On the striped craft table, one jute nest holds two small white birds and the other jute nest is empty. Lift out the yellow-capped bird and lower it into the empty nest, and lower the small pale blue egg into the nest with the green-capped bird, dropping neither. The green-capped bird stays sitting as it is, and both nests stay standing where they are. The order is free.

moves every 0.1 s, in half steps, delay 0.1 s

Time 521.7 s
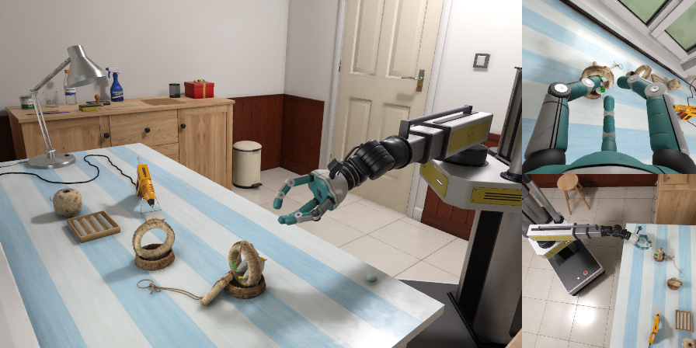C519 R517587432418538457451494587029t500477647i520511647m480511646e585565477

R500554500e498546501
R500550500e500546500
R501550502e500546500
R501546502e501546502
R500536500e503542501
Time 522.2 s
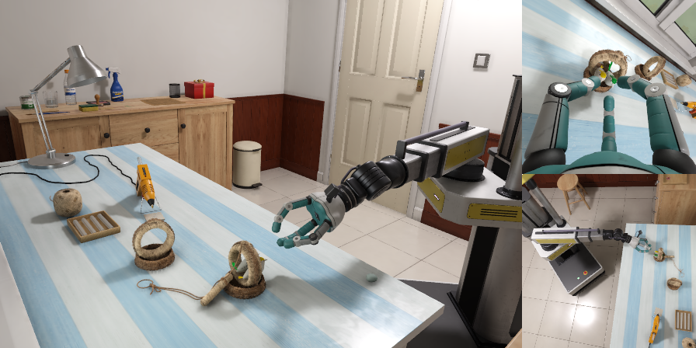C519 R517600432418539457451494587029t500477647i520511647m480511646e585577477

hold
hold
hold
R491504493501500497500
R481508486503502497500
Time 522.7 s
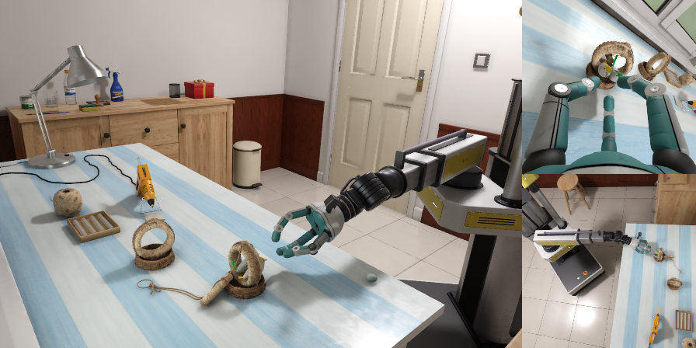C519 R517604432418538457451494587029t500477647i520511647m480511646e584580476

R471514478504506494500
R468518472503508492500
R469518474503506492500
R474516481503502492500
R479514487503500492500
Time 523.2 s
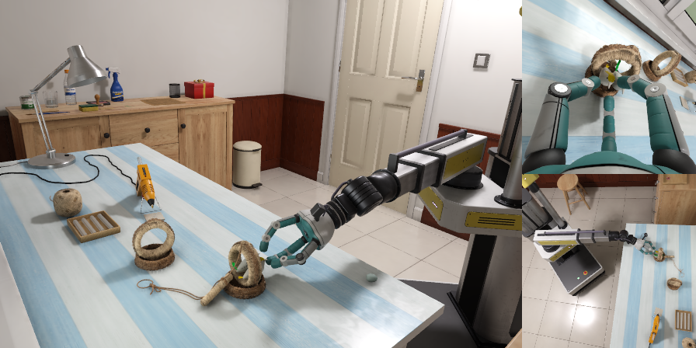C519 R509608426419544462455494589029t500477647i520511647m480511646e576580467

R483510490
R489506494501500497500
R492504497501500497500
R495502498
hold
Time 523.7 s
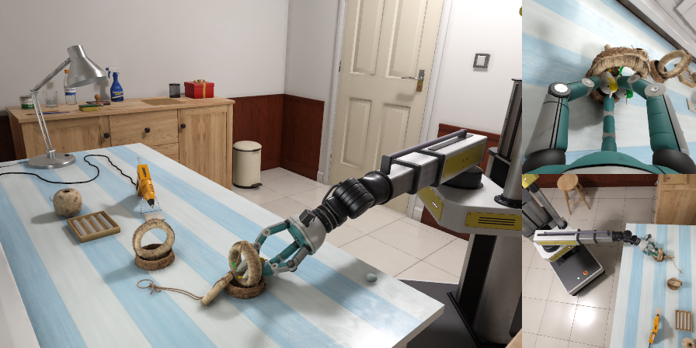C519 R506610424421548463455494589029t500477647i520511647m480511646e572580465

R500500500
Rt500504500i497498500m503499500
Rt500505500i495498500m504498500
Rt500505500i495497500
Rt500505500i495497500m504497500
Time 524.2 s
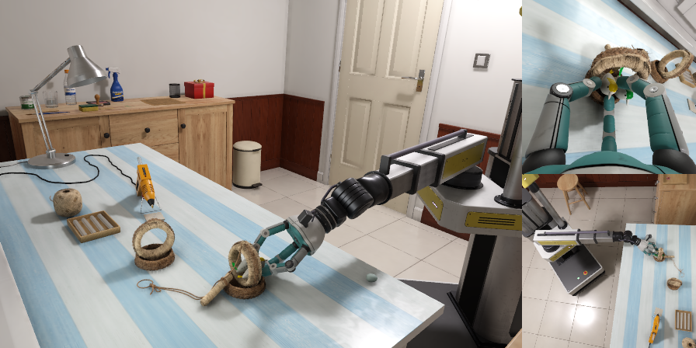C519 R506610424421548463455494589023t500481647i517510647m483510646e572580465

Rt500502499i498499499m501499499
Rt500505497i494496496m505497497
Rt500505497i493496496m506496497
Rt500506497i493496496m507496497
Rt500506498i494496497
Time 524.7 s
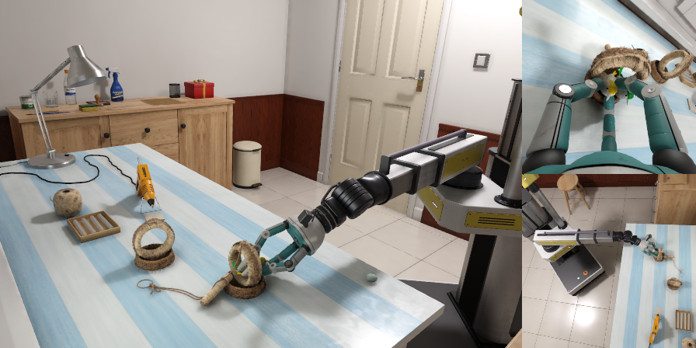C519 R506610424421548463455494589020t500482646i515509646m484509646e572580465

hold
Ri494496498
hold
R500496500501500502500
R502494499499500503500
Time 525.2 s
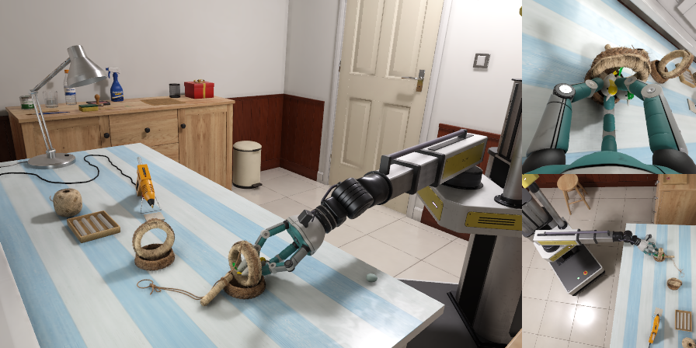C519 R506610424421548463455494589020t500482647i515509647m484509646e573580465

R504490500498500505500
R505486502496500506500
R507484501497500508500
R512482503495500509500
R521480508496500511500
